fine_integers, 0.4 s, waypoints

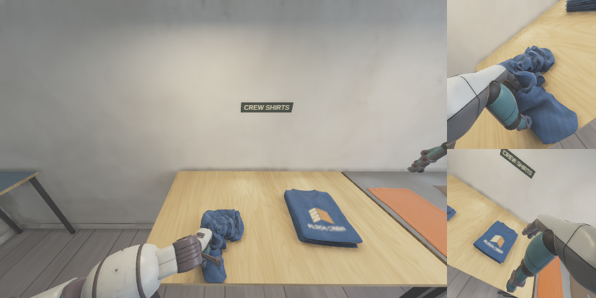R 439 -600 501, 0 0 -100, 100 0 0, 119, tips 21 -14 152, 30 130 154, 6 130 155. L 505 80 40, 1 -1 -100, -100 10 -1, 69, tips 21 -14 153, 30 -103 154, 6 -104 154. Base. Head 0 28. Camera 130 0 769, 88 0 -47, 0 -100 0
43924,-60009,50109,-22193,-22201,-30,11900,2130,-1359,15191,2994,12959,15360,576,13026,15452,50466,8031,3975,21070,-23275,165,6933,2123,-1389,15313,2985,-10300,15444,593,-10424,15415,0,0,0,4,4903

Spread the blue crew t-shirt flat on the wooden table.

43950,-60010,50111,-22222,-22213,-10,11900,2124,-1353,15192,2996,12954,15362,572,13022,15453,50408,8023,3792,21044,-23277,65,5726,2176,-2372,15314,2979,-9537,15443,591,-10015,15446,-4,46,7,4,4887
